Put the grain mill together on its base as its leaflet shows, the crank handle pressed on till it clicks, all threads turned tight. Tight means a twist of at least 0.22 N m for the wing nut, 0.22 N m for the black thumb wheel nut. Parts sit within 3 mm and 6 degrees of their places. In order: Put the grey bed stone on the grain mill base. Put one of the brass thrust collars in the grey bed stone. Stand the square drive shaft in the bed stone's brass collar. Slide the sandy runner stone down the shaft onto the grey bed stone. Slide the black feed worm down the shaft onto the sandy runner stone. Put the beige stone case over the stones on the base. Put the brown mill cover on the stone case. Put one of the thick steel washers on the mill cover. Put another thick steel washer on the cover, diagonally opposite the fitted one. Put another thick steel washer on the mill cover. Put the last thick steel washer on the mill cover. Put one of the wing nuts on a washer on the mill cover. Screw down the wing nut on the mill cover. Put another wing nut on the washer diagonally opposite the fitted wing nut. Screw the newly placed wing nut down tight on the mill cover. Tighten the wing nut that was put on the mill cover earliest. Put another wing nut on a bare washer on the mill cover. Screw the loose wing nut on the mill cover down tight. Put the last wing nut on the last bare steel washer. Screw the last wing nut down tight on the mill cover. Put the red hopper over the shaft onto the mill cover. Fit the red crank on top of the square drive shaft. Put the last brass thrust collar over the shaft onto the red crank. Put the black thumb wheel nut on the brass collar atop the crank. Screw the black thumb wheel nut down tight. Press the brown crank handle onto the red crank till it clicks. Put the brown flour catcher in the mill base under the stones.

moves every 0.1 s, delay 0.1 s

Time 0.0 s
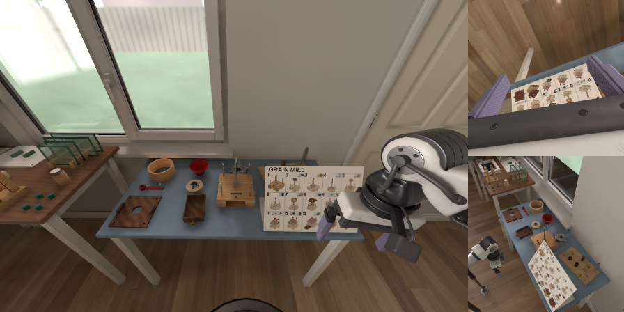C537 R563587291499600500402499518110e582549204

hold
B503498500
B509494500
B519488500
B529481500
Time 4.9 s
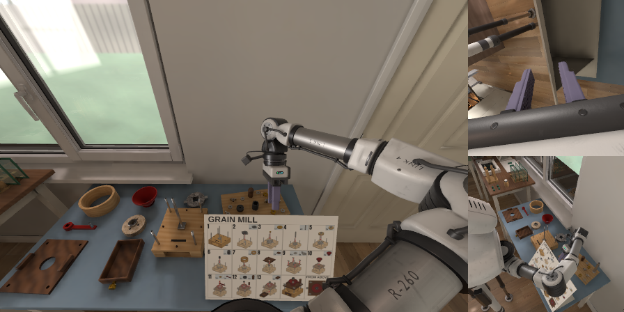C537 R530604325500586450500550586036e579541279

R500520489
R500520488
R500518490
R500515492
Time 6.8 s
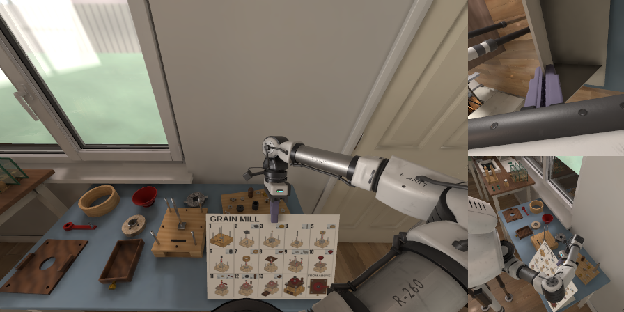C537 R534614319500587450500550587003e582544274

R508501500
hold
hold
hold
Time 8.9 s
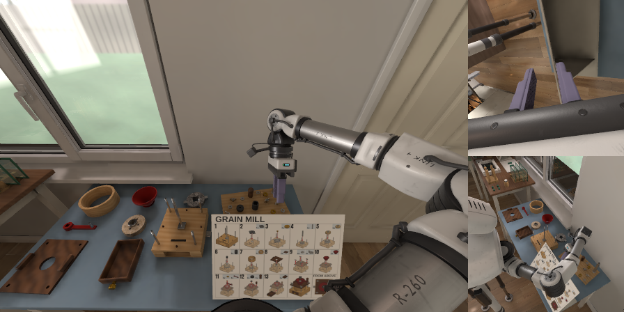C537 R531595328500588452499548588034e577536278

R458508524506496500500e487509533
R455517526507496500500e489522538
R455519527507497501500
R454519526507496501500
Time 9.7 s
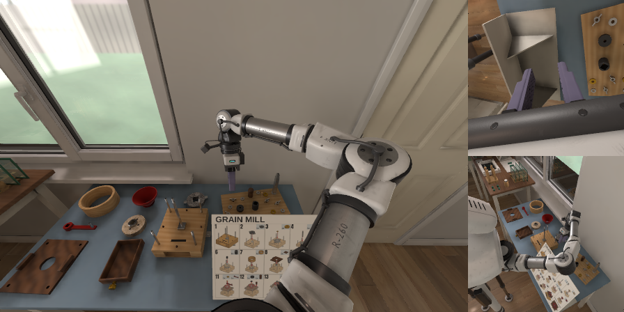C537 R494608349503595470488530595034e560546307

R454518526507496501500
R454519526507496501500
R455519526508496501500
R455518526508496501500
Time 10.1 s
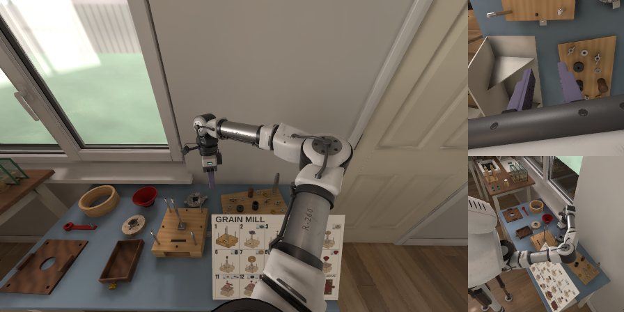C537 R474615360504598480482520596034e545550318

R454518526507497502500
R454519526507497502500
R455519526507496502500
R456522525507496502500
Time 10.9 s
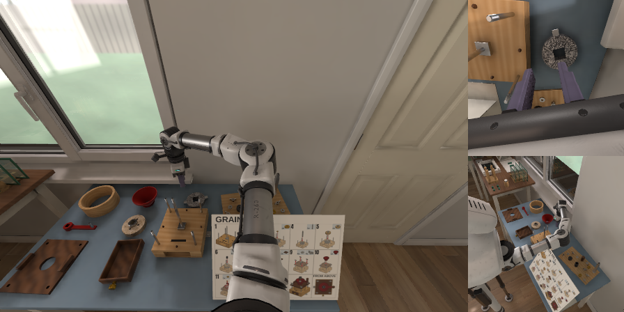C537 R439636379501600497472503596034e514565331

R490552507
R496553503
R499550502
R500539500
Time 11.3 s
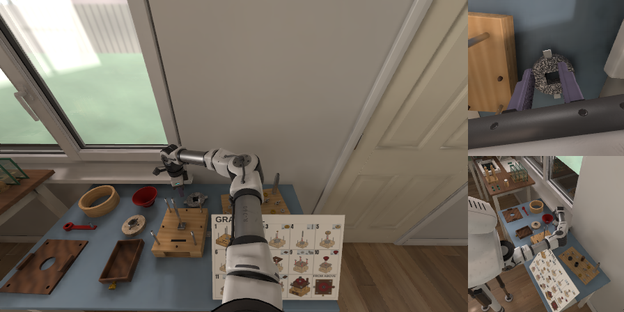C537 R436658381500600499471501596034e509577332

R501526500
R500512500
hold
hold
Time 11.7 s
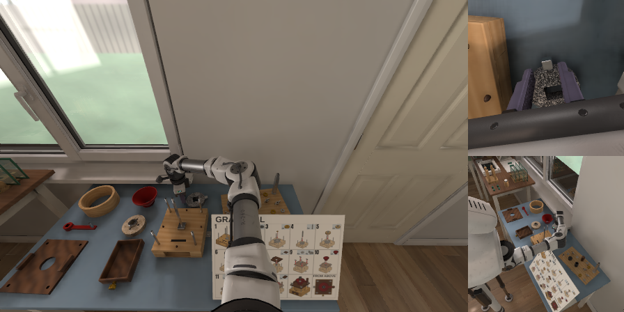C537 R436665381500600500471500596034e508580332

R501500500
hold
hold
R499507500
R498514501501500500500
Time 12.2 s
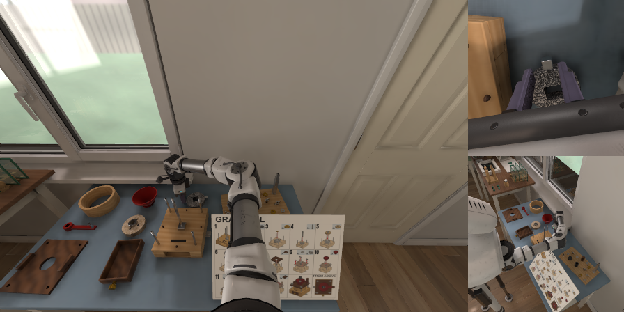C537 R436665381500600500471500596034e508581332

R498519501
R499519500
R500516499
R500511500
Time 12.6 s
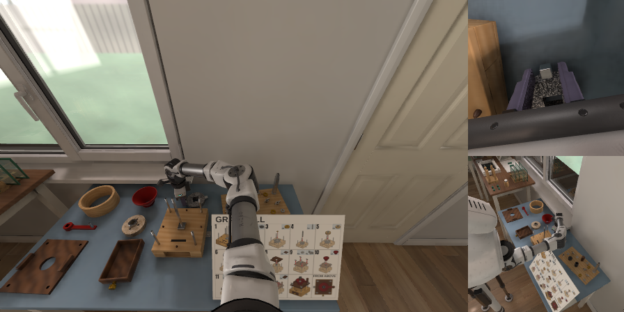C537 R436673381500600501471500596034e506585332

hold
R500502500
hold
R500500500500501500466
R500500500
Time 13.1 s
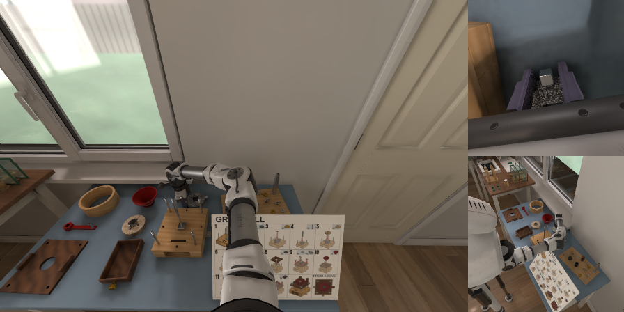C537 R436675381500600501471499596034e506586332

hold
hold
hold
hold
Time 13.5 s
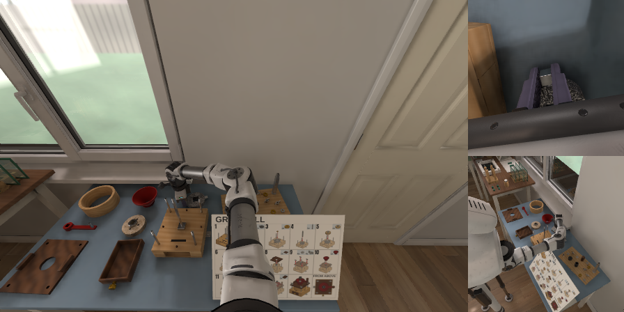C537 R436675381500600501472499596016e506586332

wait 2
R500491500
R500479500
R500463501
R500451500
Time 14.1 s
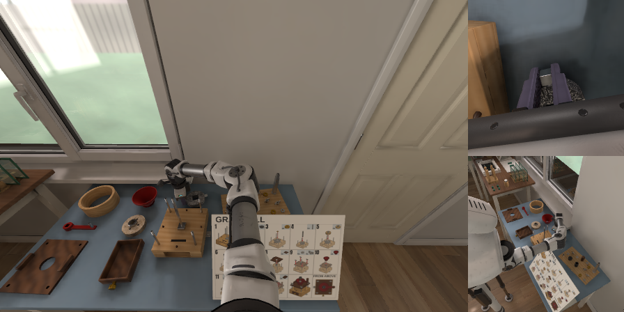C537 R436667381499600501472499596016e508582332

R500446500
R501445499
R500446496
R499446492500501500500
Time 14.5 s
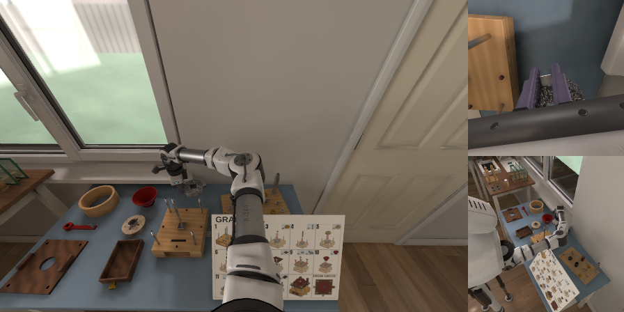C537 R436645380499600501472499596016e511569332

R498448487500503500500e507467495
R498450481500504499500
R496453474500505499500
R496457468500506499500
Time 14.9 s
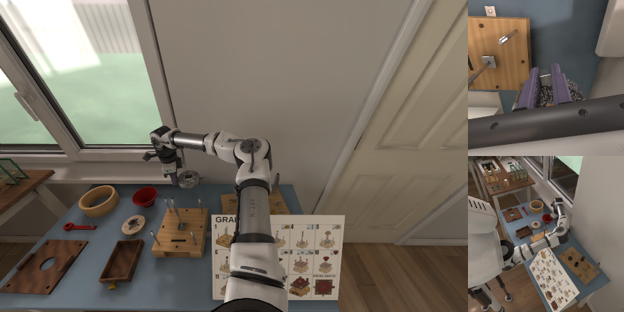C537 R435624372499600501477499597016e515556329

R496461464500508499500
R495464460500509499500
R495467458500509500500e509486494
R494470457500509500500e509499498
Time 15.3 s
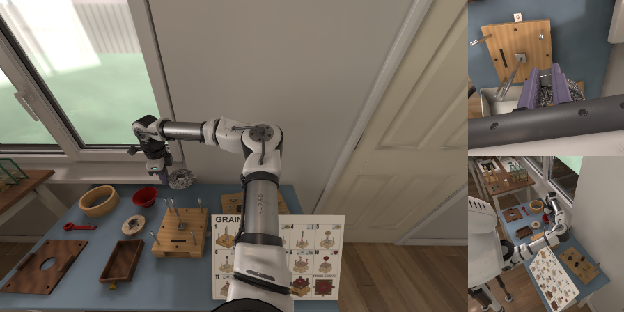C537 R433609356499600501490499599016e519547326

R495482459500509500500e506506501
R495494463500508499500
R497507476
R498513490
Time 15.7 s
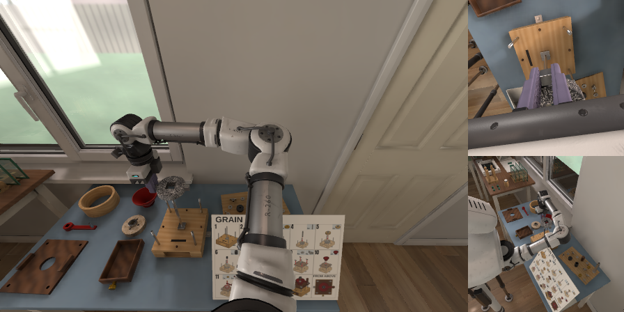C537 R431606341499600501500499600016e521548326

R500511498499501500500
R500504500
hold
hold
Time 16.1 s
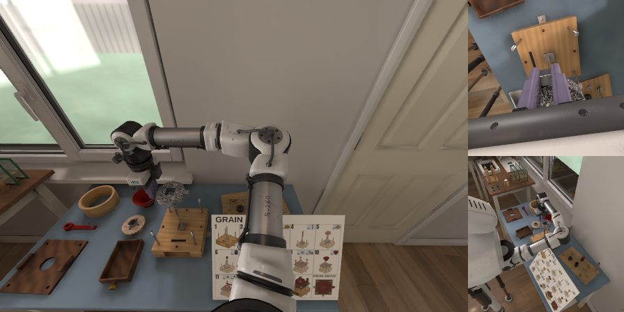C537 R431609341499600500501500600016e521549326

R500508499
R500519498501500498500
R500531498
R500537499
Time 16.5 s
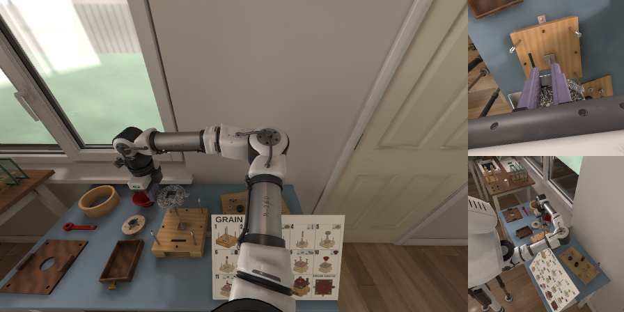C537 R431617340500600501501499600016e521552327

R500542500
R500543500
R500543500
R500542500
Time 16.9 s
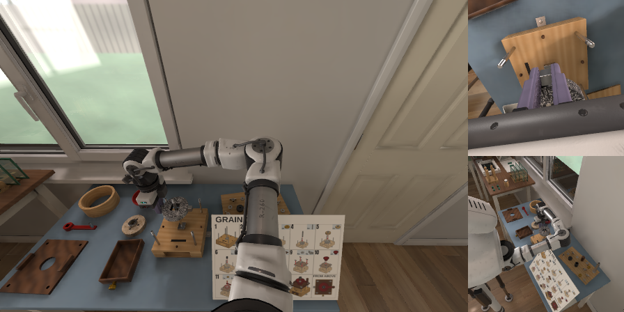C537 R431635340500600501501499600016e520561330

R500542500
R501540500
R501532500
R500522500
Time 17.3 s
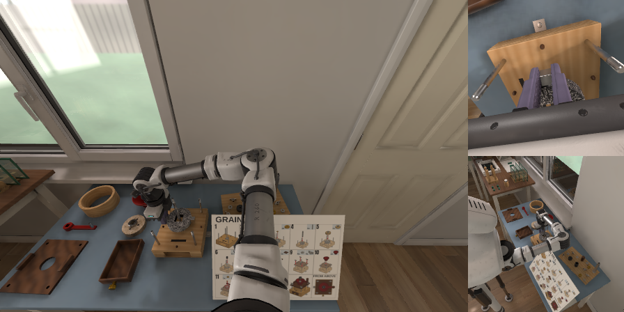C537 R431652340500600501501499600016e518569331

R500510500
hold
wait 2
R500499500
hold
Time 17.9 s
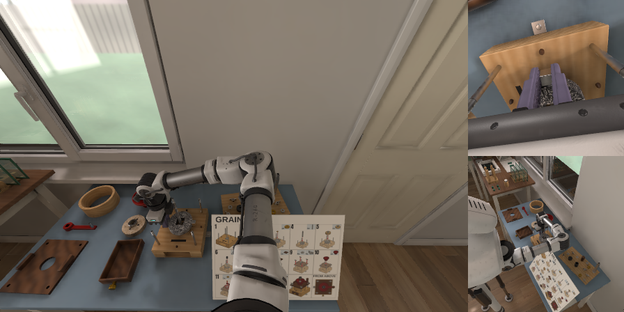C537 R431655340500600501501499600016e517571331

R500501499
R501503499
R501505499
R501505500501499499500
R501504500
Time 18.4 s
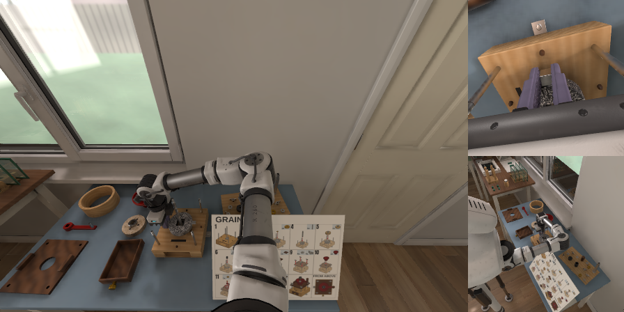C537 R431657340500600501501499600016e517572331

R501504499
R500505500
R500505500
R500505500
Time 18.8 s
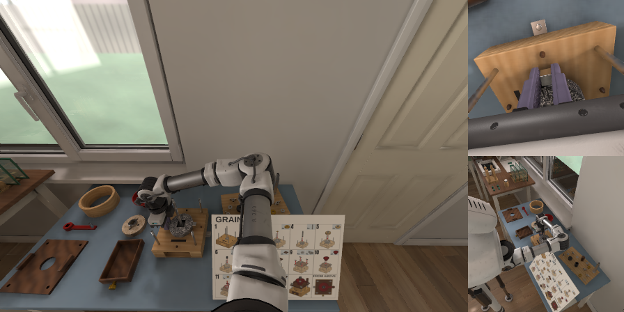C537 R431659340500600502500498600016e517573331

R500503500
hold
hold
R500499500500500499500
hold
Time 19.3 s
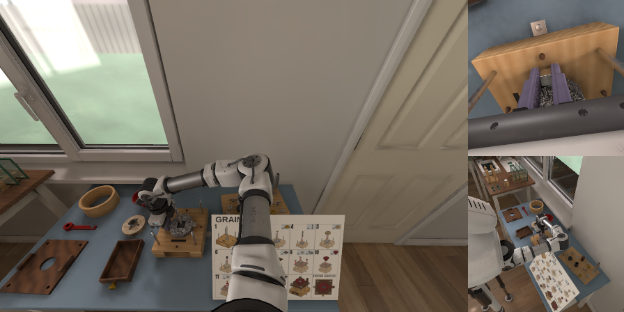C537 R431660340501600501500499600016e516574332

hold
hold
R500500500500500500510
R500500500500500500508
hold
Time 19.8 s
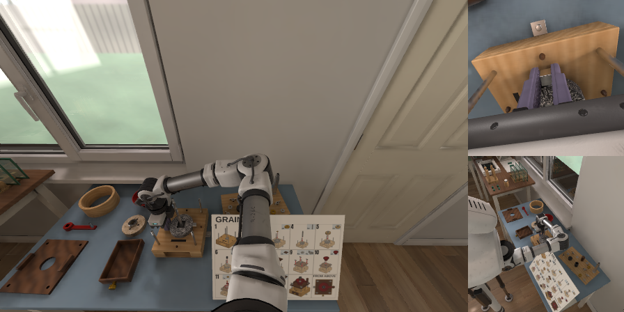C537 R431660340501600501500499600016e516574332

hold
hold
hold
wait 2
R500491500501500501500
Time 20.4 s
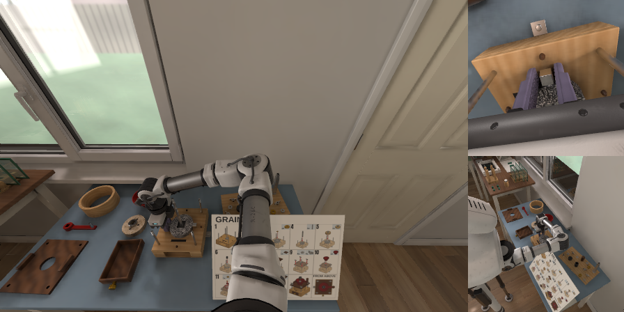C537 R431660340501600501500499600024e516574332

R500480500
R500465500
R501453499
R500446500
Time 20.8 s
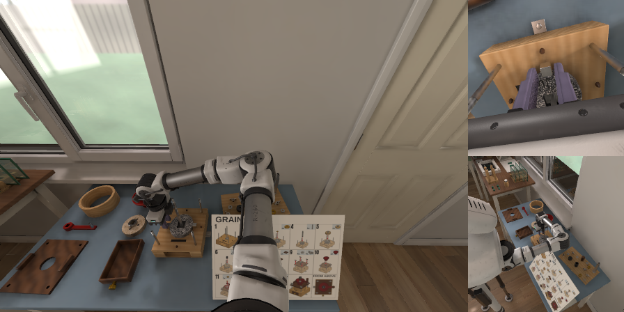C537 R431650340500600502500498600024e519566331

R500445500
R500446500
R501446499
R500447499
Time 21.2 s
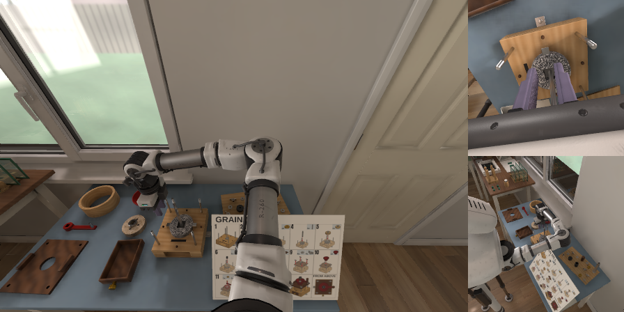C537 R431627340500600502500498600024e521555328

R500450500
R500461500
R500474500
R500487501
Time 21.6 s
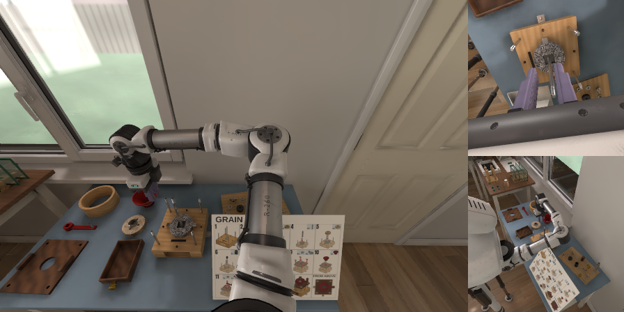C537 R431608340500600502500498600024e521547326

hold
R500500500
hold
hold
B500496500
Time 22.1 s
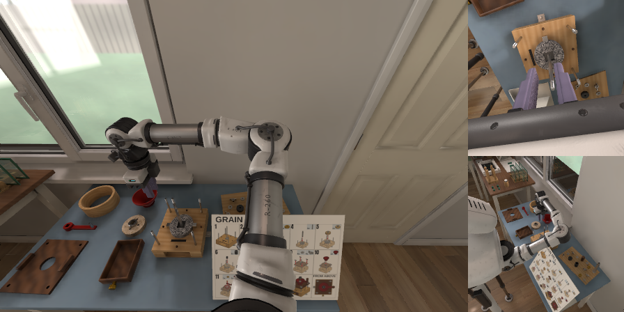C537 R431606340500600502500498600024e521546325

B500489500
B499481500
B499473500
B499467500
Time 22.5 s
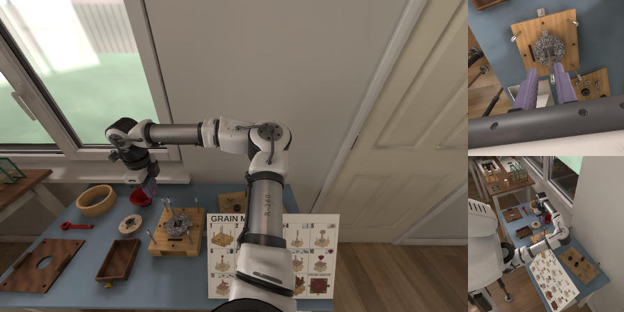C537 R431606340500600502500498600024e521546325

B499463500
B499461500
B499460500
B498461500
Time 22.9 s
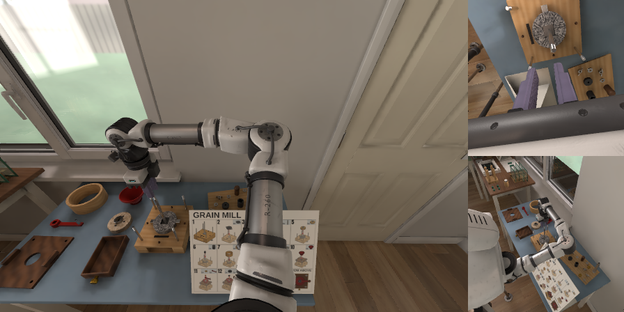C537 R431606340500600502500498600024e521546326

B498464500
B499468500
B500474500
B500481500
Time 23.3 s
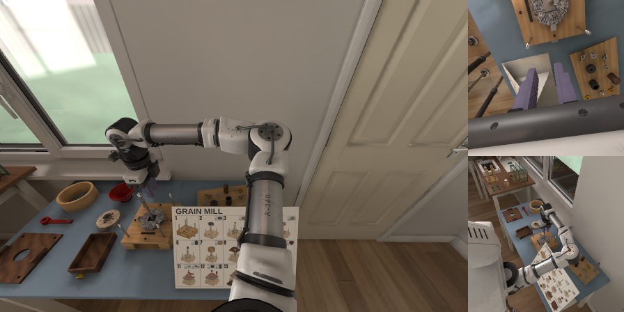C537 R431606340500600502500498600024e520546326

B499489500
hold
hold
hold
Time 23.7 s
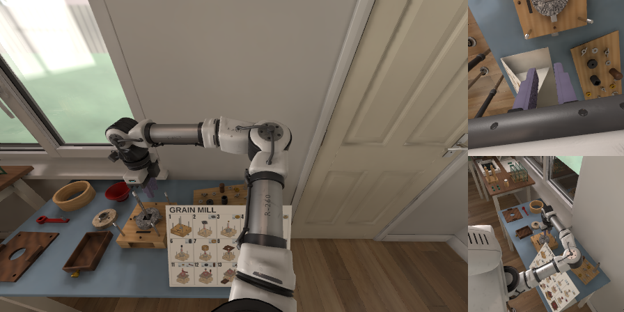C537 R431606340500600502500498600024e521546326

hold
hold
hold
hold
R508504504500500502508
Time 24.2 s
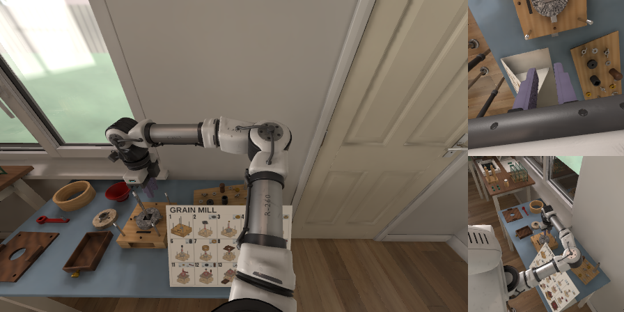C537 R431606340500600502500498600024e521546325

R518509508500500505500
R529515513500501509500
R537519517500501511500
R542522519500501512500
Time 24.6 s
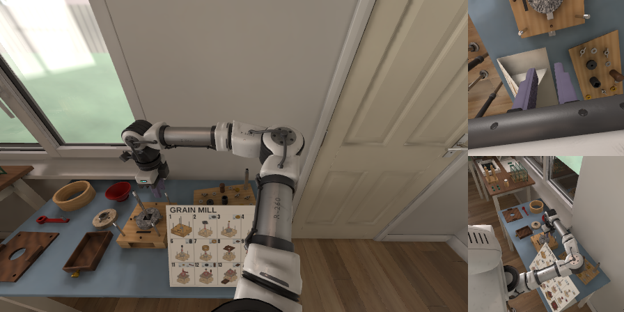C537 R440611344491600502501498600032e536552323

R544523520500500513500
R544522520500500513500
R544522520500500512500
R543522519499501512500
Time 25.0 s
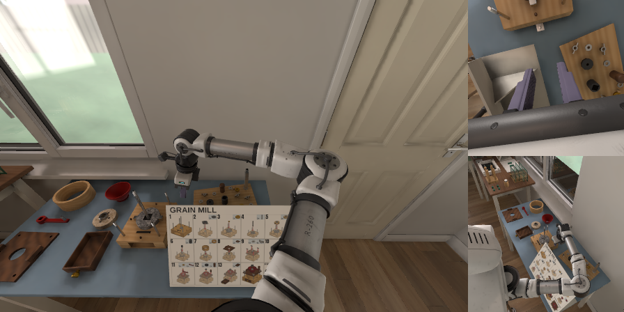C537 R458620352473596502502498600032e559566313

R543522520500501513500
R544522520500501513500
R544522520500501512500
R544522520500500512500
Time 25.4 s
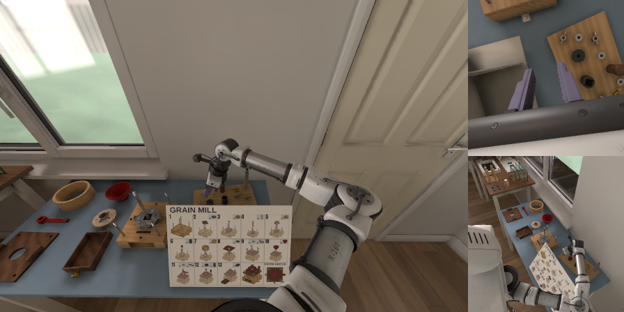C537 R476629361456590502503499600032e573582301

R544522519500500512500
R544522519500501513500
R543522519500501512500
R540527518500501511500
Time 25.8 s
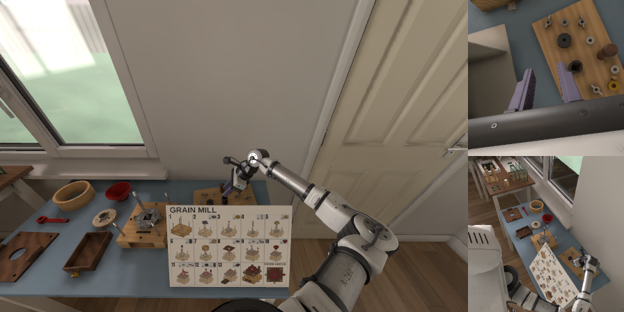C537 R494638369440580503504500600032e578597291

R536534516501501510500
R526541512501500508500
R517544508500500505500
R508537504
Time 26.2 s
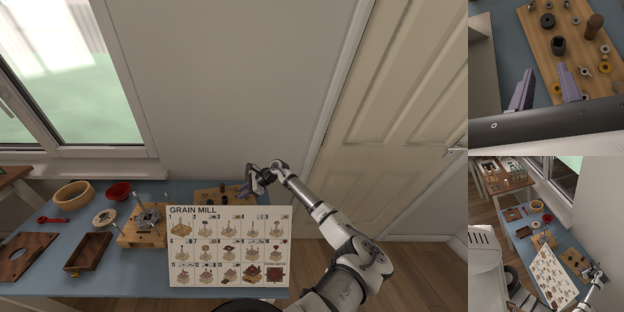C537 R508653376430571503504500600032e576609287

R503526501
R500513500
R500505500
hold
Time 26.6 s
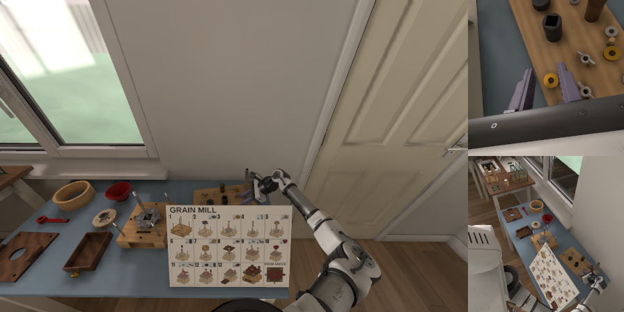C537 R509662376429571503505500600032e575612287

hold
R499506500
R498513501
R498519501
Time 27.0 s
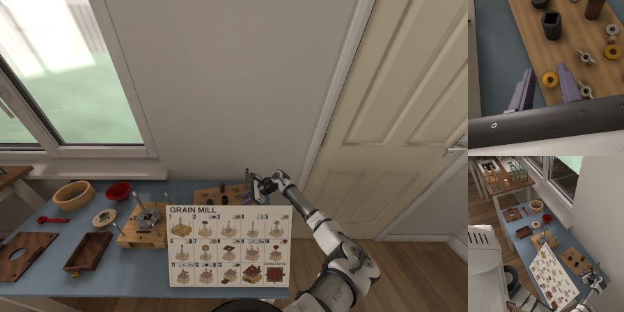C537 R509665376430571503505500600032e574613287

R498520500
R499516500
R500511500
hold
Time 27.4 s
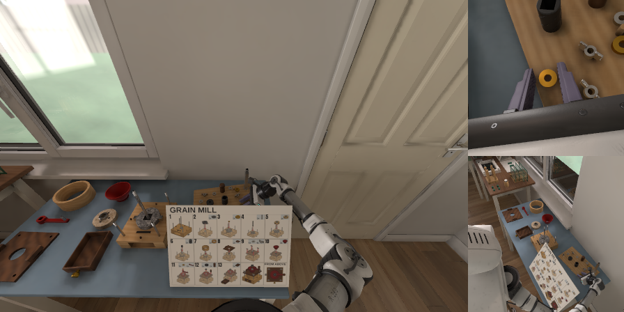C537 R509672377430571503505500600032e572616288

R500502500
hold
R500500500500500500468
hold
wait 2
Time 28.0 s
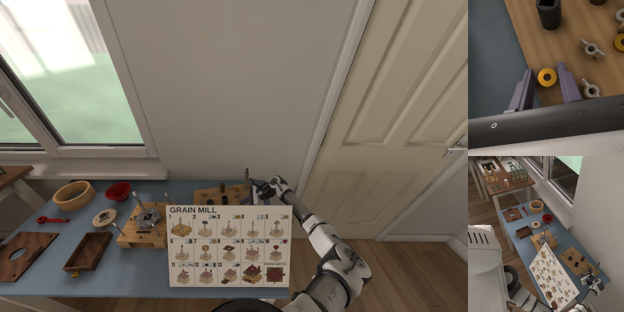C537 R508672376430571503505500600027e572617288

hold
hold
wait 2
Re502495501
Re505486504
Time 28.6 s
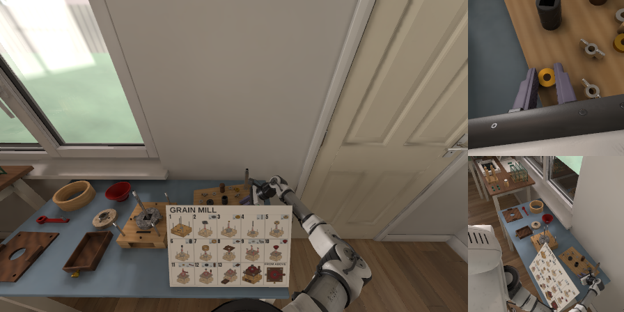C537 R508672377430571503505500600023e572616288

Re507478507
R499499501e507475508
Re505478507
hold
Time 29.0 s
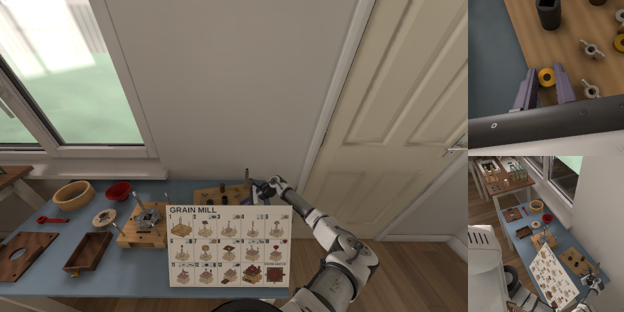C537 R508672377430571503505500600023e575607291

R500500500
hold
hold
R500498500
R501490499
